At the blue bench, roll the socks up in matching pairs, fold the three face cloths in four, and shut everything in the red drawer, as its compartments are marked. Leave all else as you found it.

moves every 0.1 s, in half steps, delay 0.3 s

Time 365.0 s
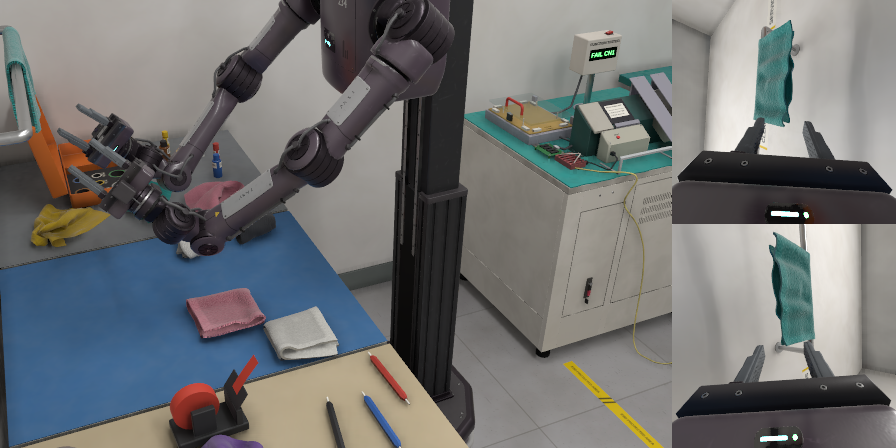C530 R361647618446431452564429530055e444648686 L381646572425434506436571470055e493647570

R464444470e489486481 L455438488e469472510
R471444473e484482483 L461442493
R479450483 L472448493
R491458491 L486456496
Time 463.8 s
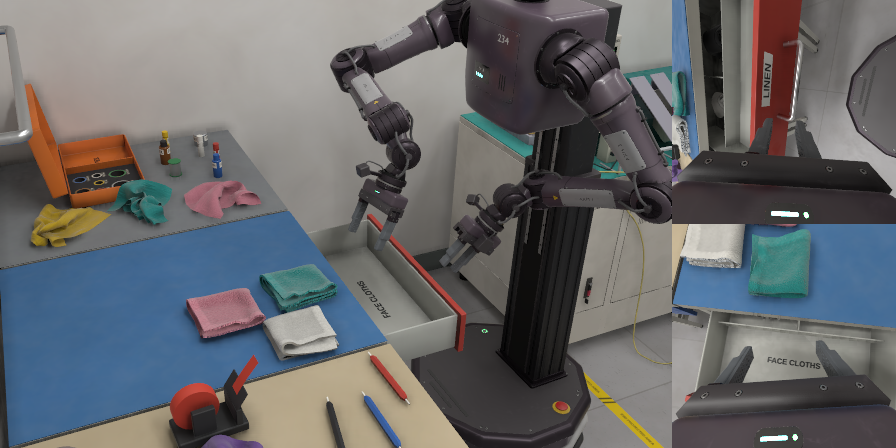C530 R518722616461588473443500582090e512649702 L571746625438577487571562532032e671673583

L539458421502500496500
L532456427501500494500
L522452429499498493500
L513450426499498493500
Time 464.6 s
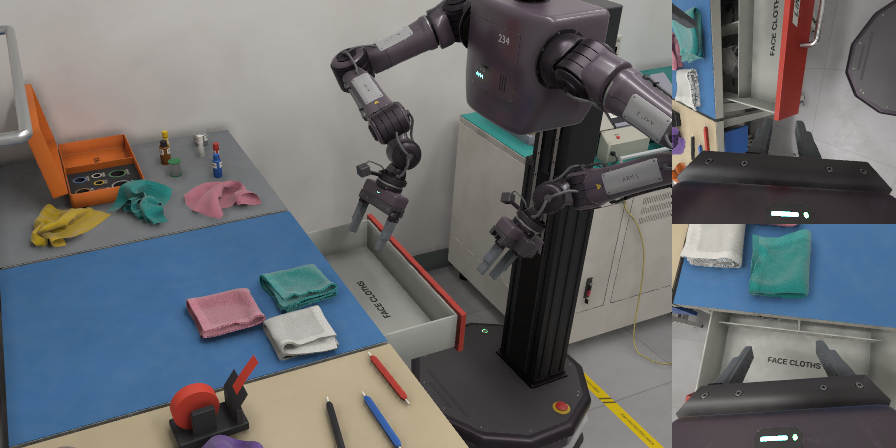C530 R518721616461588473443500582090e512649702 L585727589445583489576555535032e658623542

L498480472e461440497
L499480469498498499500e426434498
L496482471499498497500e367422501
L490480475500500496500e336418520
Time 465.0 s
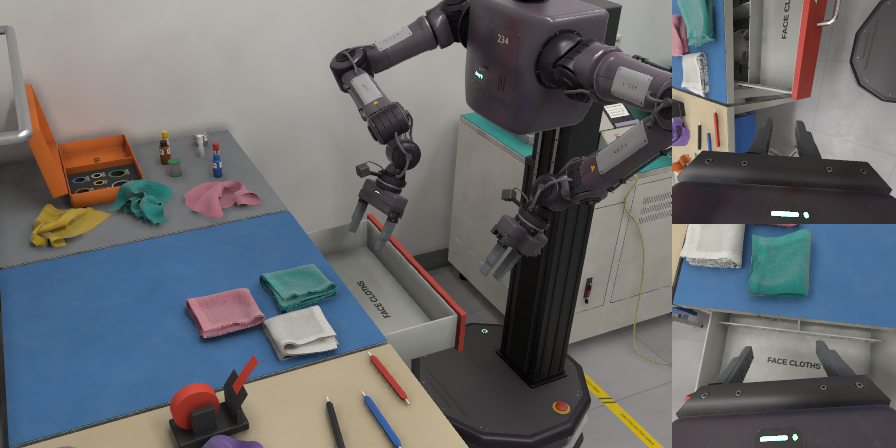C530 R518722616461588473443500582090e512649702 L584720578448585488577553536032e646604539

L489476473500500496500e377424535
L496480476500498496500e450446532
L503488488e491474515
L505496498e498494504
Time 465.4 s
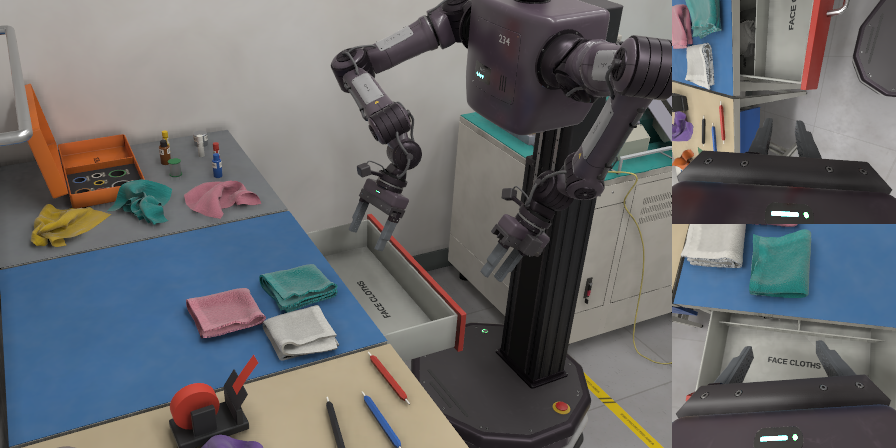C530 R518721616461588473443500582090e512649702 L582717572450586487578551536032e623591541

hold
hold
hold
hold
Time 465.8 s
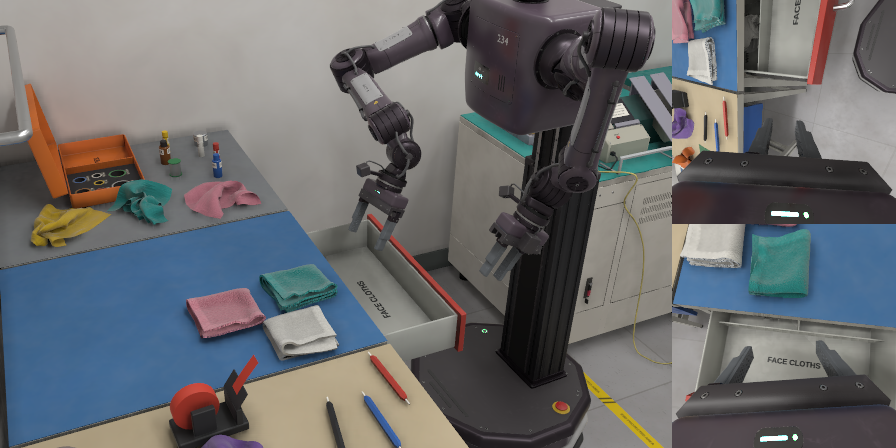C530 R519721616461588473443500582090e512649702 L582714568452586487579550537032e617584545

B507503500
B518508500
B529513500
R494504495501500498500 B537517500
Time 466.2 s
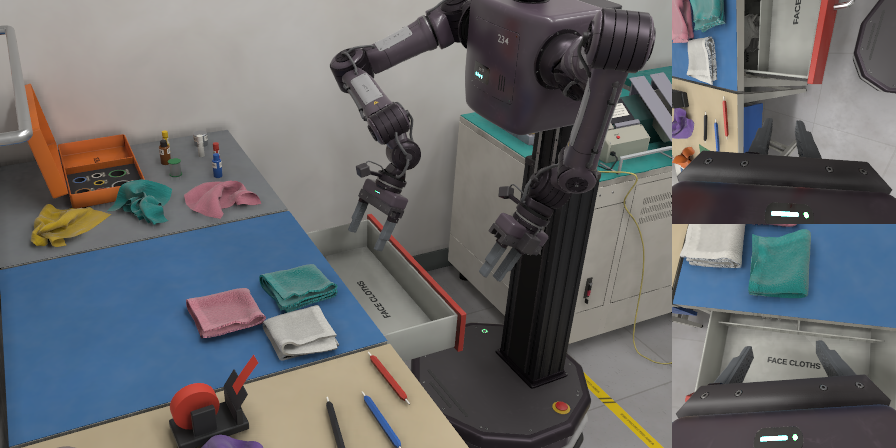C530 R518722616461588473443500582090e512649702 L581714568452587487579550537032e617584545

B541519499
B540518499
B534516500
B525512500
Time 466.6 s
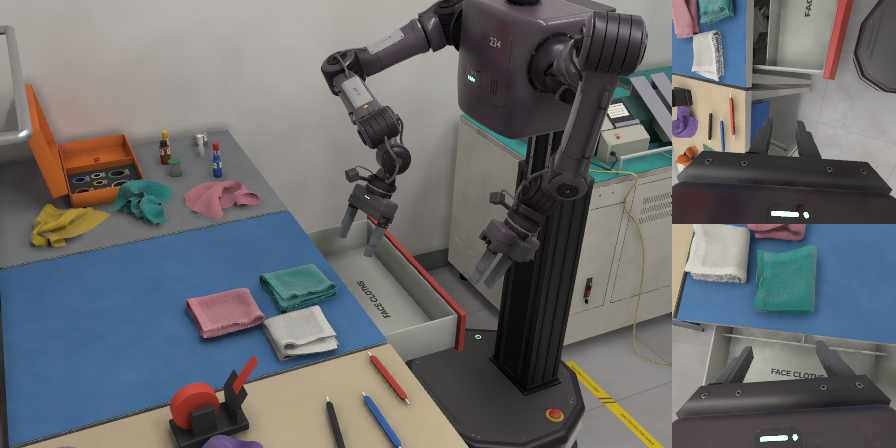C530 R508722605461588473443500582090e501649689 L572714557452587487579550537032e605584531

B513506500
hold
hold
hold
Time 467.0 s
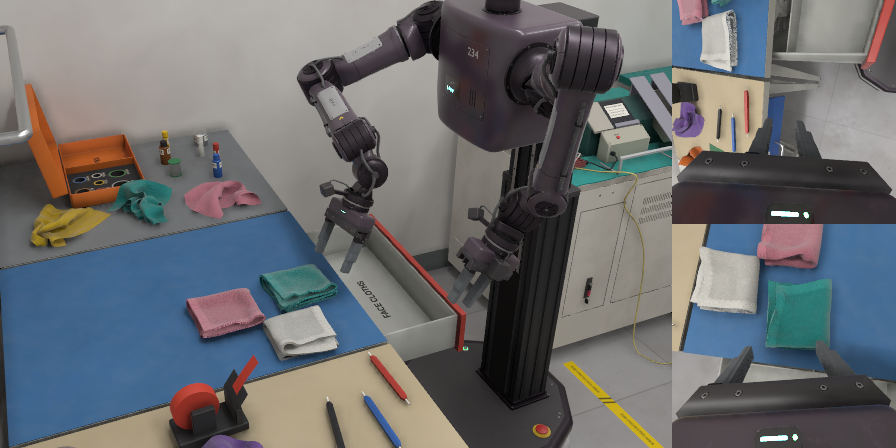C530 R498722593462588473443500582090e492649679 L561714545452587487579549537032e597584521

hold
hold
hold
hold
